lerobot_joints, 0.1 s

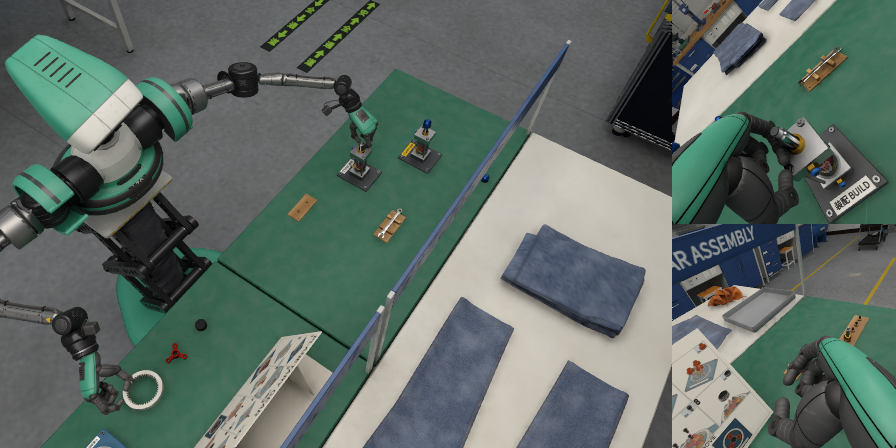R joints 96 95 -89 121 41 -58 127, 533 -441 272, 69 27 -67, 35 -94 -1, 6, tips 17 32 106, 18 62 108, 7 43 74, -9 40 66, -22 39 59. L joints 25 74 -8 62 92 -62 -37, 482 640 130, 0 0 -100, -99 11 0, 0, tips 18 -35 107, 22 -55 108, 7 -45 63, -10 -43 56, -22 -42 51. Torso joints 268. Base. Camera 1123 -467 1574, -30 45 -84, 82 57 2
{"right_j1.pos": 96.1, "right_j2.pos": 94.9, "right_j3.pos": -89.4, "right_j4.pos": 120.6, "right_j5.pos": 40.9, "right_j6.pos": -58.0, "right_j7.pos": 127.1, "right_grip.pos": 7, "right_thumb_x.pos": 16.8, "right_thumb_y.pos": 31.6, "right_thumb_z.pos": 105.9, "right_index_x.pos": 17.8, "right_index_y.pos": 62.4, "right_index_z.pos": 108.0, "right_middle_x.pos": 6.7, "right_middle_y.pos": 43.4, "right_middle_z.pos": 74.1, "right_ring_x.pos": -9.5, "right_ring_y.pos": 40.3, "right_ring_z.pos": 65.6, "right_little_x.pos": -21.6, "right_little_y.pos": 39.3, "right_little_z.pos": 59.1, "left_j1.pos": 25.1, "left_j2.pos": 74.1, "left_j3.pos": -8.2, "left_j4.pos": 61.5, "left_j5.pos": 92.0, "left_j6.pos": -61.8, "left_j7.pos": -36.6, "left_grip.pos": 0, "left_thumb_x.pos": 18.0, "left_thumb_y.pos": -35.2, "left_thumb_z.pos": 106.5, "left_index_x.pos": 21.8, "left_index_y.pos": -54.7, "left_index_z.pos": 108.2, "left_middle_x.pos": 6.7, "left_middle_y.pos": -45.1, "left_middle_z.pos": 63.4, "left_ring_x.pos": -9.9, "left_ring_y.pos": -43.0, "left_ring_z.pos": 56.3, "left_little_x.pos": -22.1, "left_little_y.pos": -41.7, "left_little_z.pos": 51.4, "t1.pos": 267.8, "forward.pos": 0.0, "left.pos": 0.0, "turn_left.pos": 0.0}

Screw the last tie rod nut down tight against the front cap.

{"right_j1.pos": 96.1, "right_j2.pos": 95.1, "right_j3.pos": -89.4, "right_j4.pos": 120.7, "right_j5.pos": 40.9, "right_j6.pos": -58.0, "right_j7.pos": 127.1, "right_grip.pos": 7, "right_thumb_x.pos": 16.9, "right_thumb_y.pos": 31.5, "right_thumb_z.pos": 105.9, "right_index_x.pos": 17.6, "right_index_y.pos": 62.6, "right_index_z.pos": 108.3, "right_middle_x.pos": 6.7, "right_middle_y.pos": 43.5, "right_middle_z.pos": 74.3, "right_ring_x.pos": -9.5, "right_ring_y.pos": 40.4, "right_ring_z.pos": 65.2, "right_little_x.pos": -21.4, "right_little_y.pos": 39.3, "right_little_z.pos": 58.4, "left_j1.pos": 12.4, "left_j2.pos": 81.1, "left_j3.pos": -5.1, "left_j4.pos": 70.4, "left_j5.pos": 90.0, "left_j6.pos": -52.9, "left_j7.pos": -15.3, "left_grip.pos": 1, "left_thumb_x.pos": 18.2, "left_thumb_y.pos": -34.2, "left_thumb_z.pos": 106.5, "left_index_x.pos": 21.9, "left_index_y.pos": -55.8, "left_index_z.pos": 108.2, "left_middle_x.pos": 6.7, "left_middle_y.pos": -45.1, "left_middle_z.pos": 64.9, "left_ring_x.pos": -9.9, "left_ring_y.pos": -41.5, "left_ring_z.pos": 56.7, "left_little_x.pos": -21.7, "left_little_y.pos": -41.7, "left_little_z.pos": 51.4, "t1.pos": 267.9, "forward.pos": 0.0, "left.pos": -0.1, "turn_left.pos": 0.0}
